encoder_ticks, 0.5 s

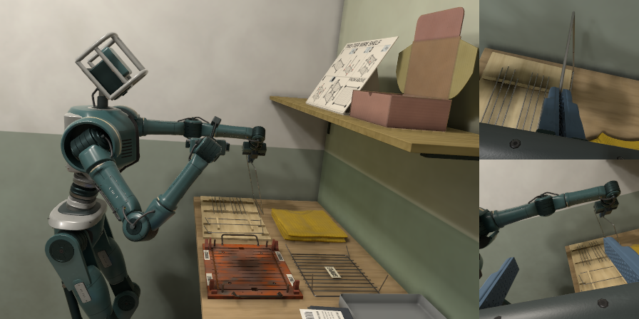R joints 39 28 3 107 -65 89 -34, 417 -148 442, -2 100 -9, 100 1 0, 110. L joints 90 19 -91 24 -131 95 96, 643 445 266, -4 68 -73, 100 5 0, 3. Torso joints 446. Base. Camera 408 -1504 691, 9 97 -21, 99 -7 9
2495,2367,2080,3271,1312,3063,1666,110,3072,2265,1007,2324,555,3132,3143,3,446,0,0,2048

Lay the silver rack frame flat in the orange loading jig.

2495,2367,2079,3272,1312,3063,1667,110,3106,2319,1009,2451,559,3178,3147,0,446,0,0,2048
